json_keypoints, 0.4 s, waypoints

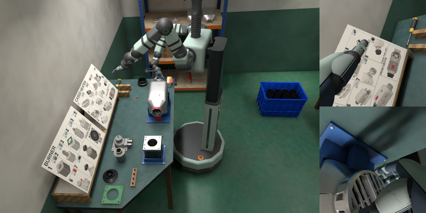R 333 40 901, -31 95 6, -50 -11 -86, 78, tips 16 -8 104, 17 83 106, 3 84 106, -11 80 102. L 453 329 1152, -1 0 -100, -97 25 1, 22, tips 47 -87 62, 22 -119 84, 4 -126 89, -15 -121 82. Base. Camera -286 1430 2060, 30 -67 -68, -93 -35 -7
{"right": {"points": [370.8, -73.6, 894.2, 357.6, 45.7, 943.3, 308.5, 34.4, 858.7], "thumb": [16.3, -7.6, 104.1], "index": [16.9, 82.9, 105.6], "middle": [2.7, 84.1, 105.5], "ring": [-11.2, 80.2, 102.4]}, "left": {"points": [454.7, 328.6, 1272.2, 432.9, 334.5, 1152.5, 474.0, 323.8, 1152.0], "thumb": [47.0, -87.3, 62.0], "index": [22.2, -118.8, 83.8], "middle": [3.7, -126.1, 89.3], "ring": [-14.7, -121.4, 82.1]}, "base": [0.0, 0.0, 0.000]}

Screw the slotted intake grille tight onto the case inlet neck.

{"right": {"points": [370.3, -73.8, 893.6, 358.8, 46.6, 932.8, 308.0, 33.9, 867.0], "thumb": [13.3, 17.4, 106.1], "index": [16.7, 68.4, 107.5], "middle": [3.4, 75.8, 106.0], "ring": [-10.3, 75.9, 102.4]}, "left": {"points": [455.0, 328.8, 1272.0, 433.1, 334.6, 1152.3, 474.2, 323.9, 1151.8], "thumb": [47.1, -87.3, 62.0], "index": [22.7, -120.9, 80.7], "middle": [3.7, -129.1, 85.2], "ring": [-14.8, -121.4, 82.2]}, "base": [0.1, -0.1, 0.000]}
